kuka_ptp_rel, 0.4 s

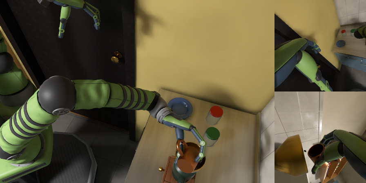R joints -2 32 -12 99 64 -93 -94, 611 -588 332, -33 -89 -31, 63 -45 63, 64, tips 15 0 145, 23 79 144, 6 79 144. L joints -53 13 5 84 -43 80 58, 438 -51 533, 0 0 -100, -100 0 0, 118, tips 15 27 141, 23 -110 144, 6 -110 144. Torso joints 514. Camera 346 -755 1049, 26 55 -80, 91 -43 0

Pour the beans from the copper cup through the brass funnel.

R: PTP_REL {A1 -0.78, A2 2.17, A3 -1.50, A4 -0.73, A5 -1.90, A6 -0.64, A7 -5.73}
R: GRIP(48.2)
R: SET_thumb({thumb_x 0.0, thumb_y 6.3, thumb_z 0.5})
R: SET_index({index_x -0.8, index_y -1.2, index_z -0.5})
